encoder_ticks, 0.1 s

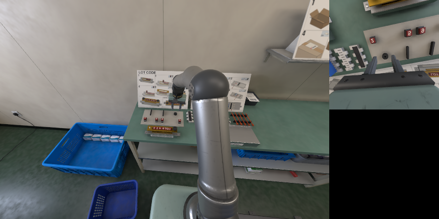R joints -16 34 -5 90 3 57 16, 589 127 96, 0 0 -100, 9 100 0, 41. Torso joints 457. Camera 14 157 652, 71 7 -70, 9 -100 0
1861,2429,1993,3068,2086,2696,2227,41,457

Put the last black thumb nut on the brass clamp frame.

1902,2476,2044,3021,2049,2696,2027,41,457
